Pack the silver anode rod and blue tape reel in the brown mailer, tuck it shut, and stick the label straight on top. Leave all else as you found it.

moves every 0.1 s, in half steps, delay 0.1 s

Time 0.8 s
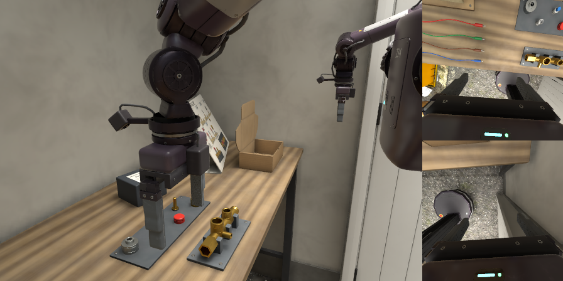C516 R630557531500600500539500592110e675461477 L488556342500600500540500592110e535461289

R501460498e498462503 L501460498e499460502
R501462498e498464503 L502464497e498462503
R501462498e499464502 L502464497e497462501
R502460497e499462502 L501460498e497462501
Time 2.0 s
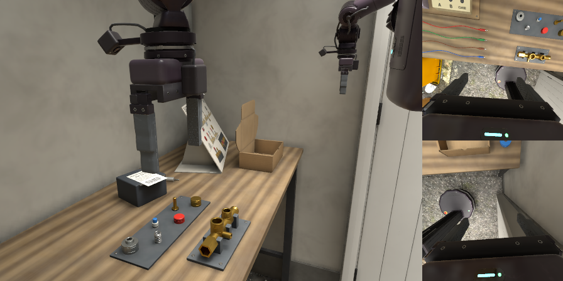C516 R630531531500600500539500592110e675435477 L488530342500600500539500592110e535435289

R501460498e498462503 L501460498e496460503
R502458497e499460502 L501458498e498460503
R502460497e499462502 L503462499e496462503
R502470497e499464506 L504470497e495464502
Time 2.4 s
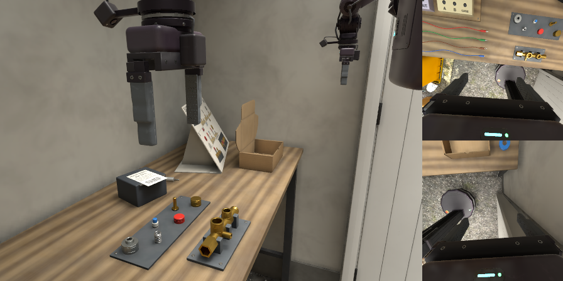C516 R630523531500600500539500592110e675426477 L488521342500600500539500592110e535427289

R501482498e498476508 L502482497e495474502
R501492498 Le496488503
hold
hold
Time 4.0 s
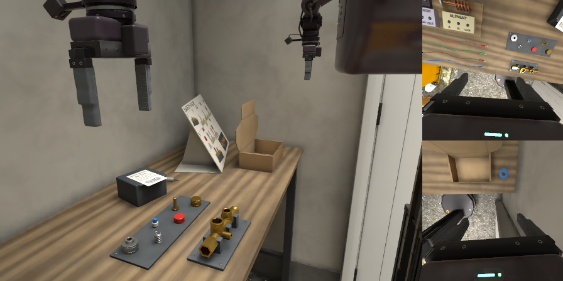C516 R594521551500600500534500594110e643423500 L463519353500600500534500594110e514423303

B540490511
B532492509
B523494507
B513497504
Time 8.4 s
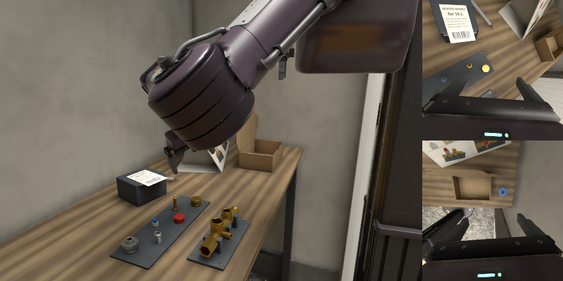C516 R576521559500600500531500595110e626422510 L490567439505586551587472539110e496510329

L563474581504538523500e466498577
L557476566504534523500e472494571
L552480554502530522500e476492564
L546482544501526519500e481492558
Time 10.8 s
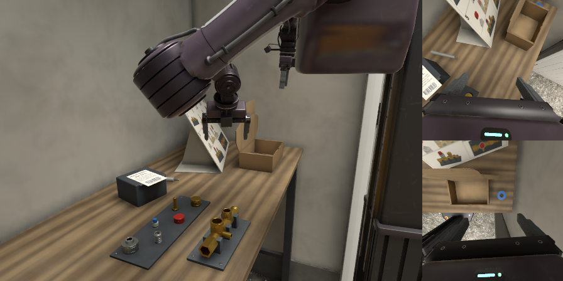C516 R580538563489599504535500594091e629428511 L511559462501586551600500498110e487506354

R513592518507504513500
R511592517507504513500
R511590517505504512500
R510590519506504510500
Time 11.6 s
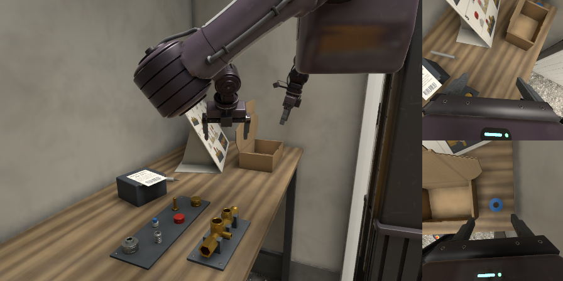C516 R583579573473596511540500592082e623448524 L511559462501586551600500498110e487506354

R501550510503504506500
R501526503
R503506499502500501500
hold
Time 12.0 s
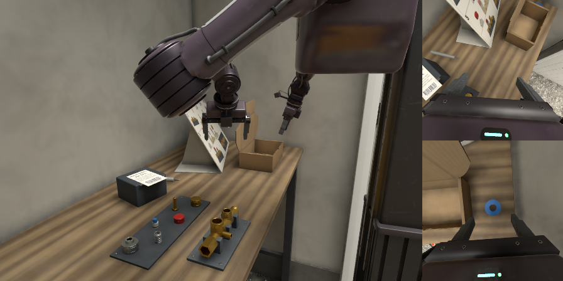C516 R583584574471595513541500591082e620453527 L511559462501586551600500498110e487506354

hold
hold
hold
R500498496
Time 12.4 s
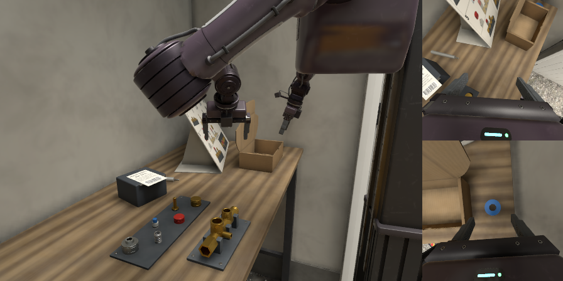C516 R584584574471595513541500591082e620453527 L511559462501586551600500498110e487506354

R501498494
hold
hold
hold
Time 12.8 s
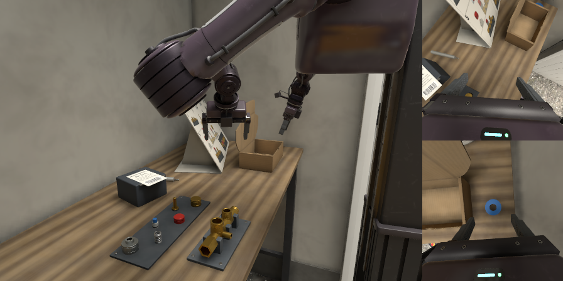C516 R584584574471595513541500591082e620453527 L511559462501586551600500498110e487506354

R496516500501506503500
R490540501501512503500
R484556505502514501500
R480564507502516501500
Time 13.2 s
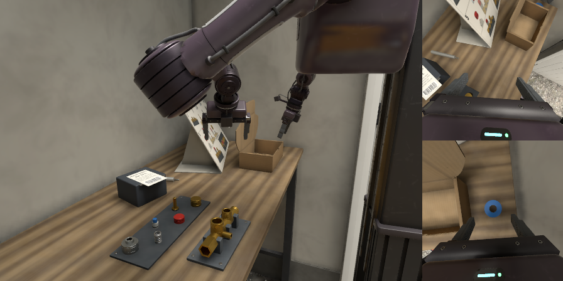C516 R582592575471595515548500588082e615458531 L511559462501586551600500498110e487506354

R483562506502512501500
R485554506
R489540503
R493526501500500500460
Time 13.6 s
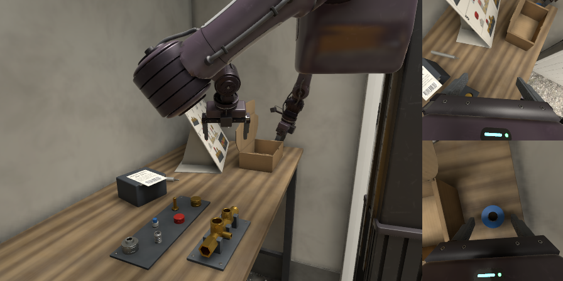C516 R577605576472594517552500585082e603468535 L511559462501586551600500498110e487506354

R498512499500500500460
R501504498500500500460
hold
R501498498500500500460
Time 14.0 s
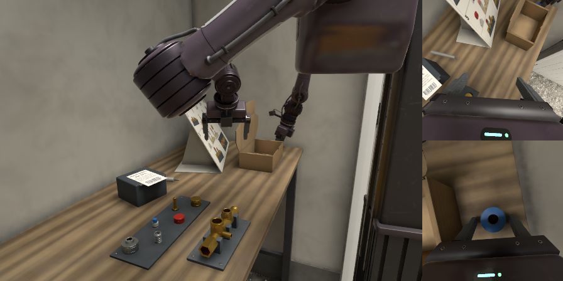C516 R577607577472594517552500585056e601470535 L511559462501586551600500498110e487506354

R499498497500500500460
R499498497502500501490
R499498497502500501490
R502498497500500500490
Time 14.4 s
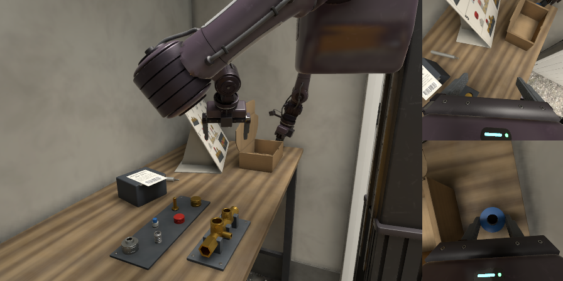C516 R577607577471594518552500585055e601470535 L511559462501586551600500498110e487506354

hold
hold
R501498498
hold
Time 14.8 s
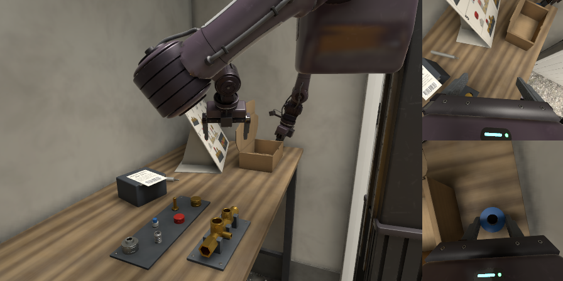C516 R577607577472594517552500585055e601470535 L511559462501586551600500498110e487506354

hold
R500470496
R497438494500498500500
R487416479500494500500
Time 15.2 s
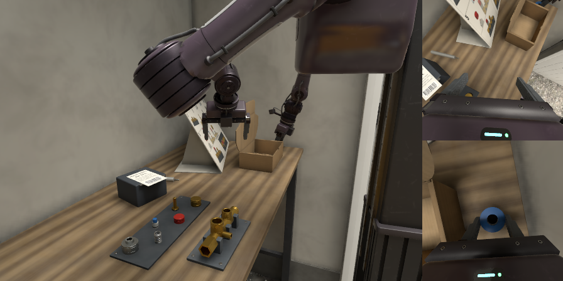C516 R577600577472594517552500585055e607465534 L511559462501586551600500498110e487506354

R474408460500488500500e564438471
R459412445500482500500
R450428433500480500500
R441452421499480502500
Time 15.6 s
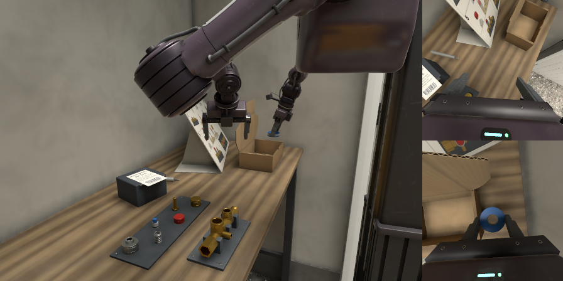C516 R569582566470594514542499591055e620452528 L511559461501586551600500498110e487506354

R437470412499480502500
R437488408500480500500
R438502406500482500500
R438512406500482500500
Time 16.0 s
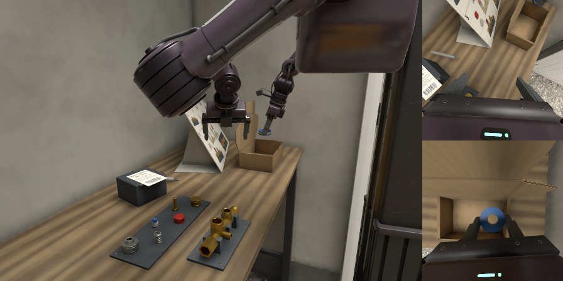C516 R554579546468594510528500596055e619452528 L511559462501586551600500498110e487506354

R441516408500480500500
R451516423500484500500
R466514442499488502500
R483506468
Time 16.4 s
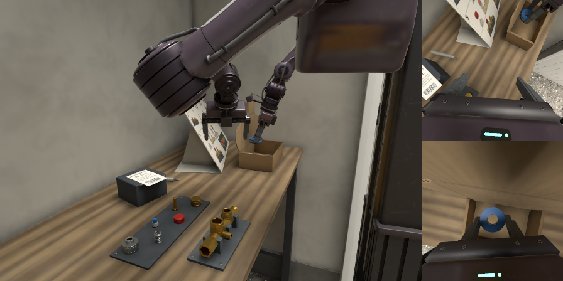C516 R543583530467594505516500599055e613457532 L510559462501586551600500498110e487506354

R495500488500498500500
R502498497
hold
hold
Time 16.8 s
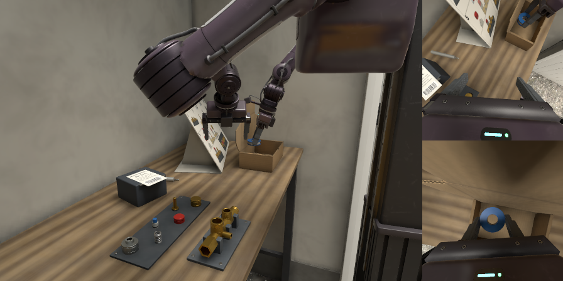C516 R543583529467594505515500599055e612457532 L511559462501586551600500498110e487506354

hold
R501522498
R502548497
R502564497
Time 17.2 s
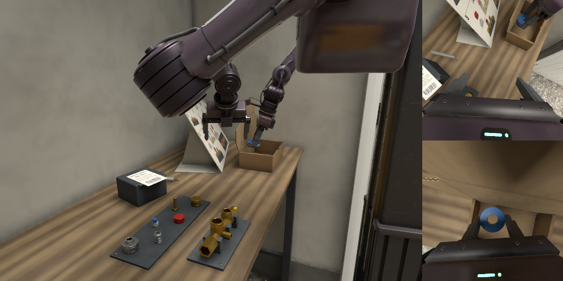C516 R543588528467594505515500599055e609461533 L511559461501586551600500498110e487506354

R501568498
R502558497
R502544497
R502532497
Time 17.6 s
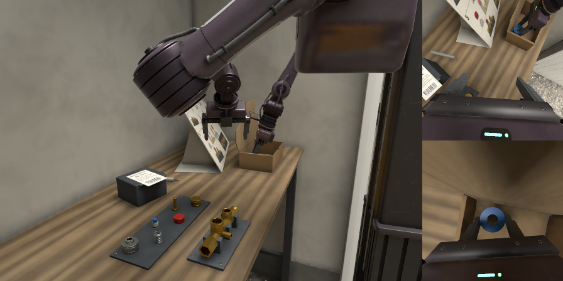C516 R543602528467594505515500599055e601469536 L511559462501586551600500498110e487506354

R502526497500500500512
R501516498
hold
hold
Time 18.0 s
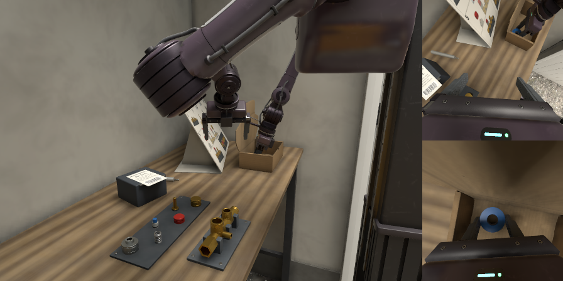C516 R543606528467594505515500599060e598472536 L511559462501586551600500498110e487506354

hold
hold
hold
hold
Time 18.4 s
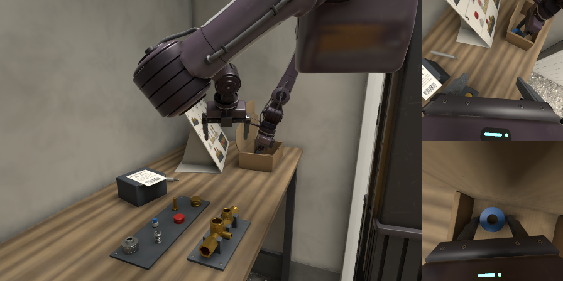C516 R543606528467594505515500599067e598472536 L511559462501586551600500498110e487506354

R501470498
R502438497
R502414488
R499406472
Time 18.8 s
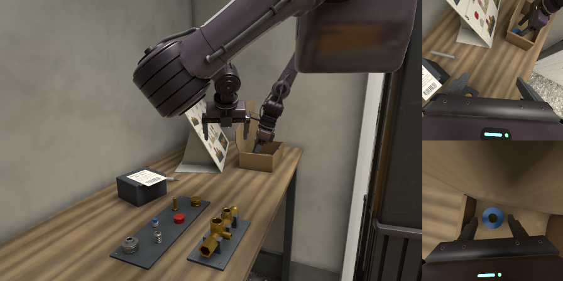C516 R543592527467594505515500599067e605464535 L511559462501586551600500498110e487506354

R496424441499500497500e536468488
R489450412500500496481e514496496
R476468400500500496500
R463476402498500495500
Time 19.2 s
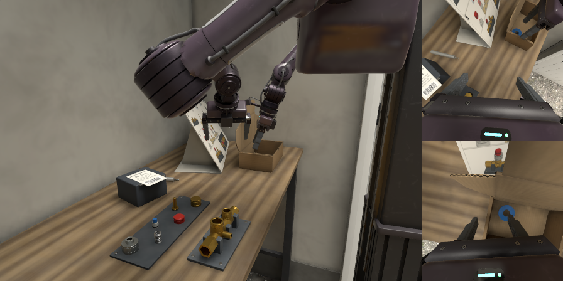C516 R539581509470595505515500599067e609461533 L511559461501586551600500498110e487506354

R446482408498500495500
R433486419498502495500
R420492430498502495500
R412496440500500496500
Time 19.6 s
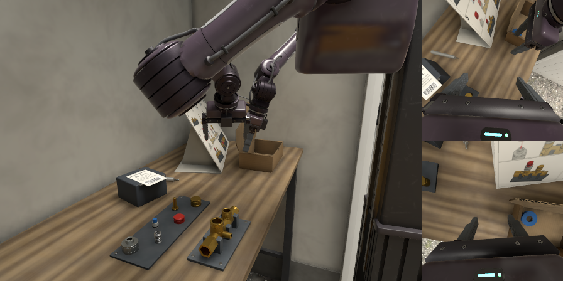C516 R526579494473596504516500599065e592472537 L511559462501586551600500498110e487506354

R405498452500500496500e377548496
R401500464500500496500
R398504473500500496500
R397508479498502495500
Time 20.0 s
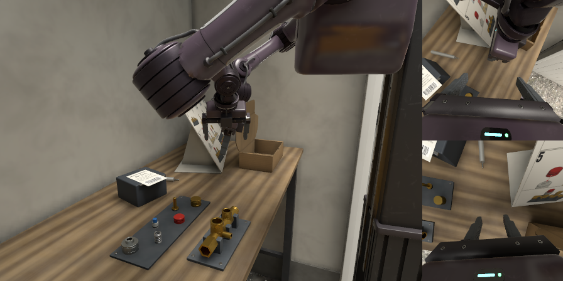C516 R504580486476597504516500599048e567482534 L510559462501586551600500498110e487507354

R397508488
R397508496499500497500e416514462
R395510504499500497500e418508459
R394510510499500497500
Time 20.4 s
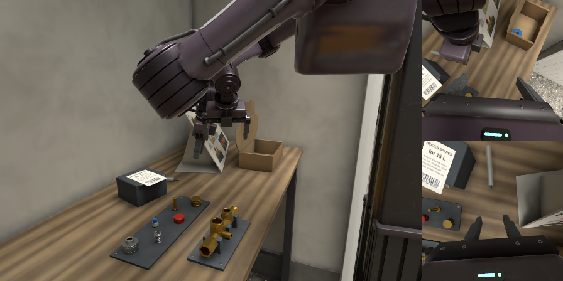C516 R480582485480598503517500599048e548485526 L511559462501586551600500498110e487507355

R395512515501500498500
R402512519501500498500
R420510517501500498500
R440506513
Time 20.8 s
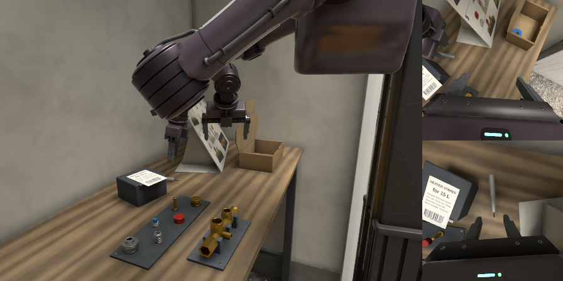C516 R459585489482598503516500599048e534487515 L510559462501586551600500498110e487507355

R468502508
hold
hold
hold
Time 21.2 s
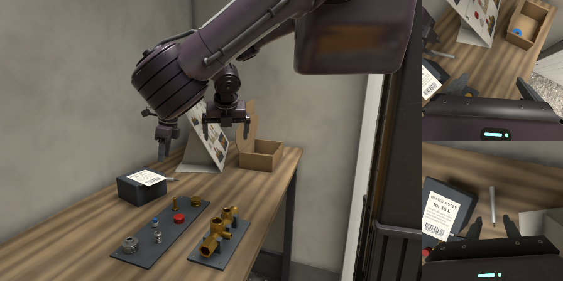C516 R455586490482598503516500599048e532488512 L511559461501586551600500498110e487507355

hold
hold
R497518498500502500500
R494538499
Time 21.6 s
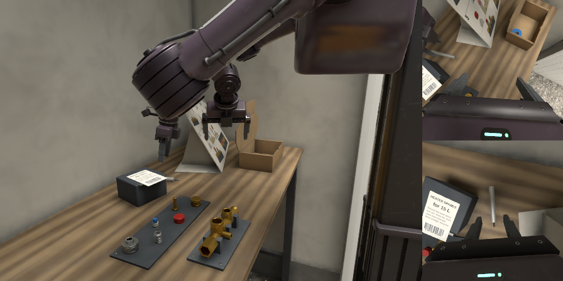C516 R454589490482598503517500598048e531489512 L511559462501586551600500498110e487507355

R492554498e479520463
R489560499
R489556499
R491550500
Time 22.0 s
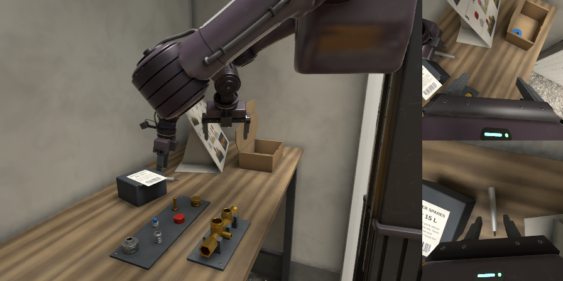C516 R452600490482598503517500598048e527494504 L511559462501586551600500498110e487506355

R496538500
R498526499500502500460
R500514500500502500460
R501504498502500501460
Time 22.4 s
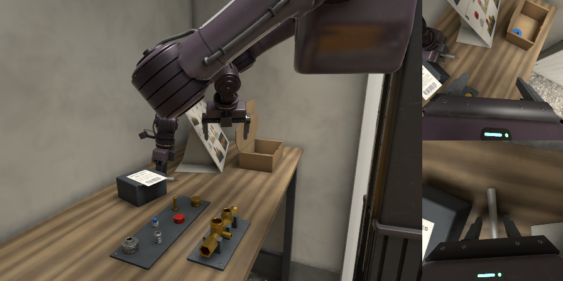C516 R450607490482598503518500598048e525498497 L511559461501586551600500498110e487507355

hold
hold
R504498500500500500466
hold
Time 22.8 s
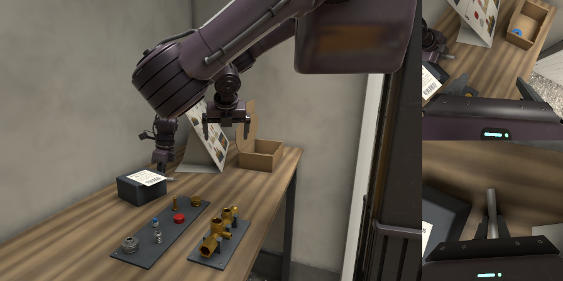C516 R450607490482598504518500598017e526498497 L511559461501586551600500498110e487507355

hold
hold
hold
hold
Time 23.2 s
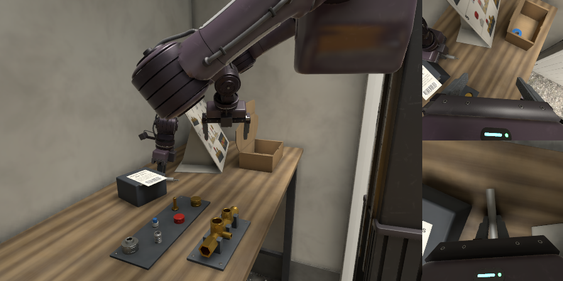C516 R450607490482598503518500598017e526498497 L511559461501586551600500498110e487507355

hold
hold
R504496500
R506496501
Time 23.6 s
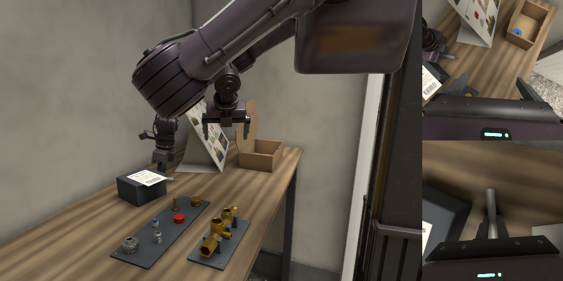C516 R450607490482598504518500598017e526498498 L511559461501586551600500498110e487507355

hold
hold
hold
R505470496
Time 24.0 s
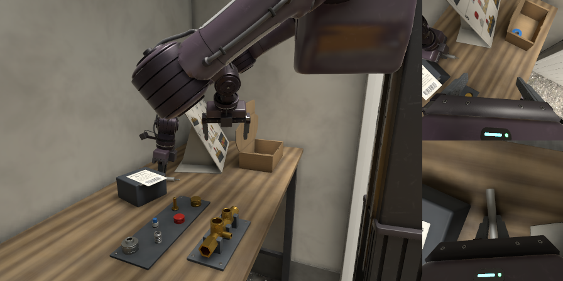C516 R451607491482598504518500598017e526498498 L511559462501586551600500498110e487507355

R513444493500498500500
R542438487500490500500
R574446477500482500500e545466575
R591450473500476500500
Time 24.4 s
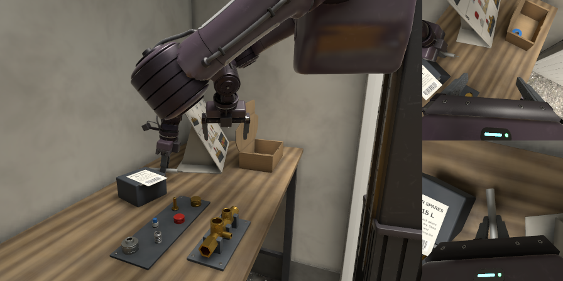C516 R459595488481598503511499599017e533491512 L510559461501586551600500498110e487507354

R599456470498474499500
R599460475498474499500
R600460480498472499500
R603462488500472500500
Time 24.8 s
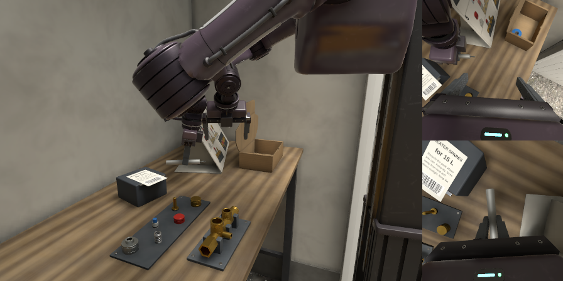C516 R480586483481598498491500600017e547486525 L511559462501586551600500498110e487507355

R605466492500472500500e566468541
R606468499501472498500
R604470507499470497500
R603474516498470499500
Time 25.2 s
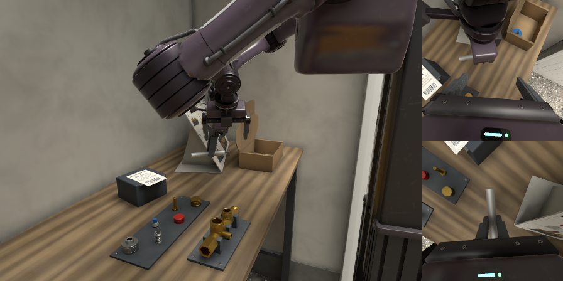C516 R503579484482598494470500595017e565479534 L511559462501586551600500498110e487507355

R604476523500470500500
R602480531500468500500
R599484539500468500500
R596488546500468500500
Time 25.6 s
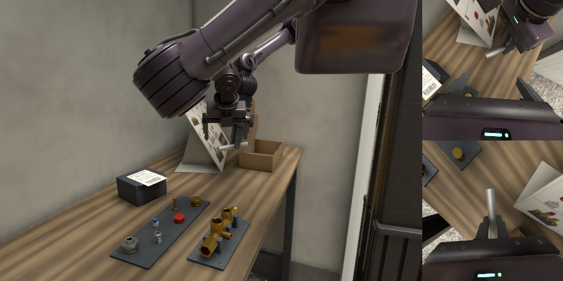C516 R525575491484598490448500585017e589471537 L511559462501586551600500498110e487507354

R591492555500468500500
R583498564500466500500
R577504572500466500500
R568510579501466498500
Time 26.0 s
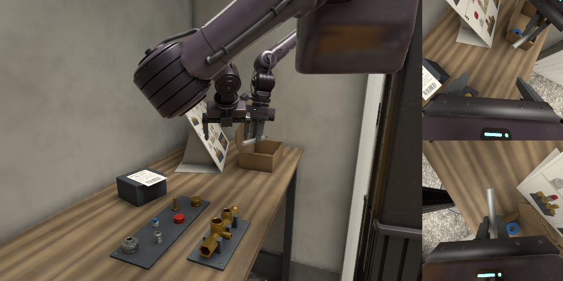C516 R544574505487598486428500570017e610461533 L511559462501586551600500498110e487507354

R560516586501468498500
R550520592500468500500e518496492
R541524591502468501500
R532520579502474501500
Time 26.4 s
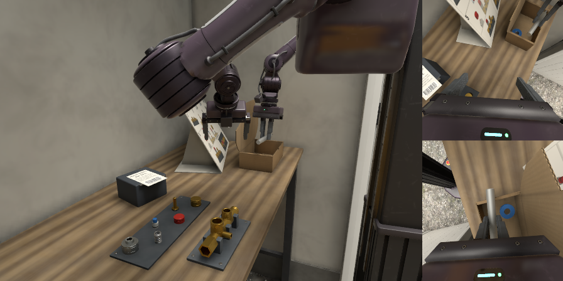C516 R555579525491598483414500550017e615459531 L511559462501586551600500498110e487506354

R524516559500480500500
R512508532500488500500
R505500507
hold
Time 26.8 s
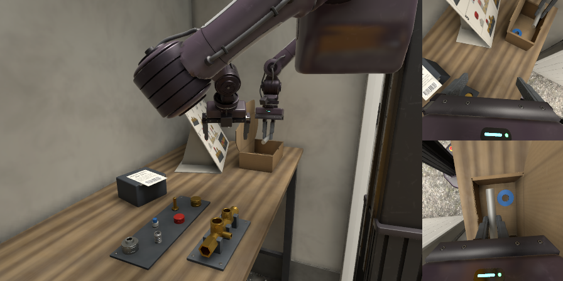C516 R558582534492598482409500542017e614459531 L511559462501586551600500498110e487506354

hold
hold
hold
R499500497
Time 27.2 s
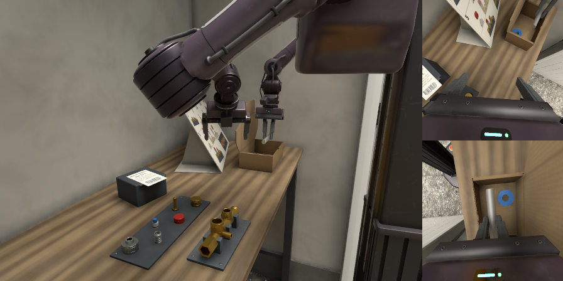C516 R558581534492598482409500542017e614459531 L511559462501586551600500498110e487506354

R497500496
hold
hold
hold
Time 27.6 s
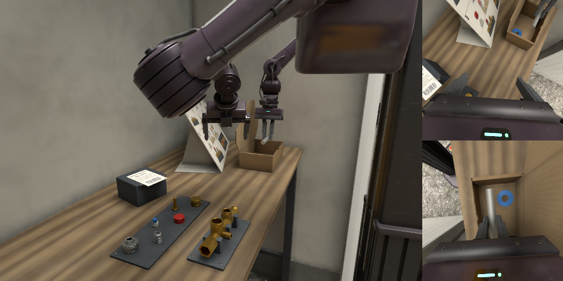C516 R557582534492598482409500542017e613459531 L511559462501586551600500498110e487506354

R503524499
R503552499
R503568499502502501500
R501572498
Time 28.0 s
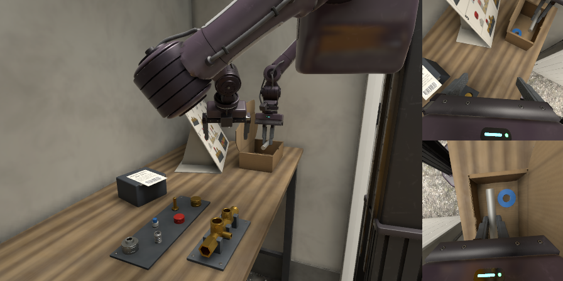C516 R558592534492598482409500542017e607463534 L511559462501586551600500498110e487506354

R501564498
R502548497
R504536497
R502528497500500500512
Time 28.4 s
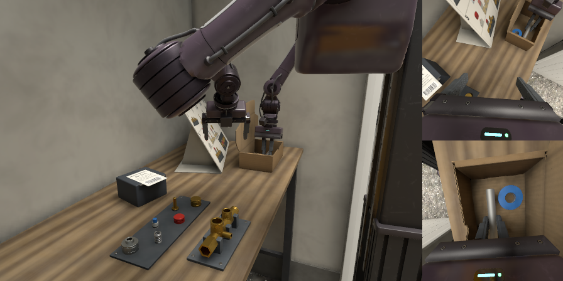C516 R558604534492598483410500543017e599469536 L511559462501586551600500498110e487506354

R501516498
hold
R501498498
hold
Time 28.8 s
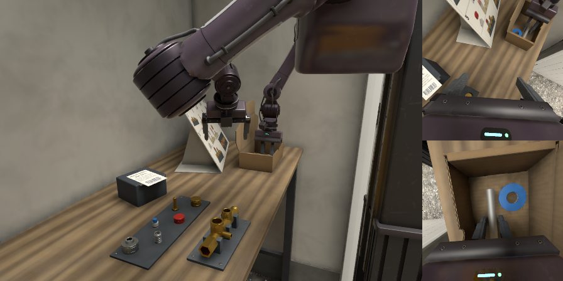C516 R558606534492598483410500543029e598471536 L511559462501586551600500498110e487506354

hold
hold
hold
R500474496
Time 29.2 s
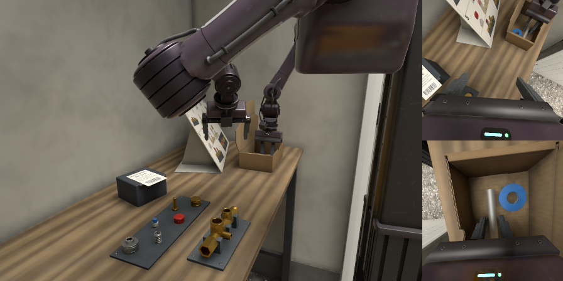C516 R558606534492598483410500543029e598471536 L511559462501586551600500498110e487506354

R497452489500500500531
R485460469
R473480446
R465492435
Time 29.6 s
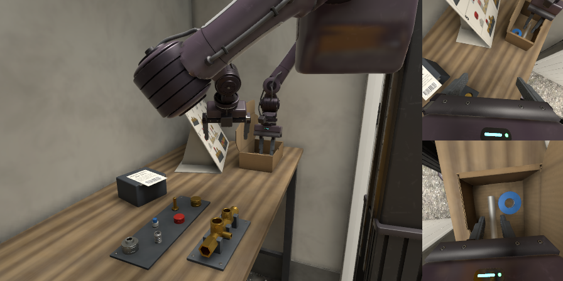C516 R555599528492598483410500543048e601467536 L511559462501586551600500498110e487506354

R463496434
R464498432
R466498429
R466498422e460518505
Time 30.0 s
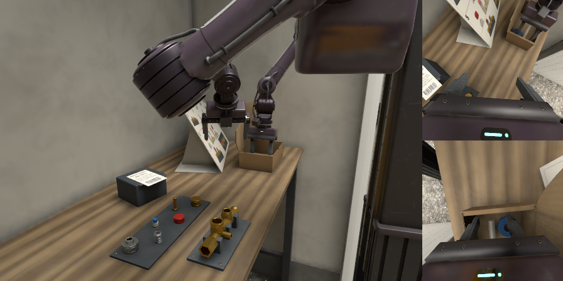C516 R546598513492598483410500543060e597470536 L510559462501586551600500498110e487506354

R465498414
R462498415
R465500414
R465500414
